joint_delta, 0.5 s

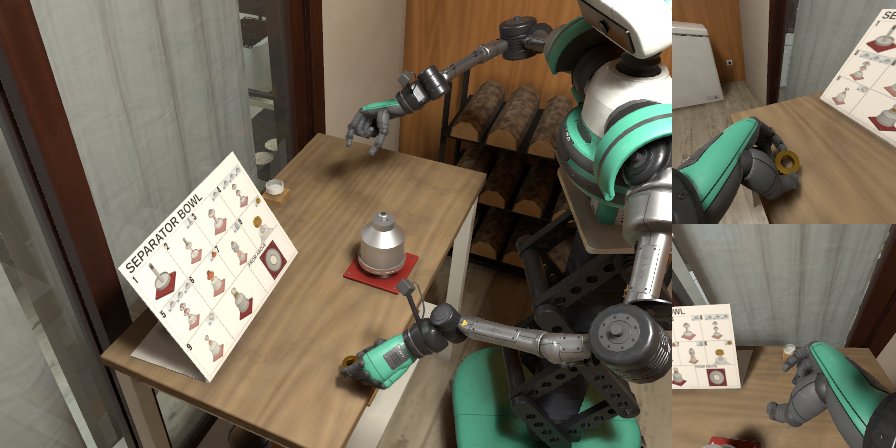R joints 49 70 -58 124 31 -56 113, 518 -202 1034, 37 52 -77, 82 -58 0, 34, tips 16 13 124, 16 80 126, 6 43 74, -10 40 66, -21 39 59. L joints 30 62 -67 101 -9 -45 150, 519 288 833, 54 -42 -73, -61 -79 0, 21, tips 15 -21 124, 15 -71 125, 6 -44 68, -9 -40 61, -21 -39 55. Torso joints 337. Base. Camera 493 1097 1846, 5 -78 -63, -100 -6 -2

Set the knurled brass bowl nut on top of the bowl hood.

R501500500501501500500501t500500500i500500500m500500500r500500500l500500500 L549493487637561386425485t501488498i501511498m500500495r499499496l500499497 B500500500
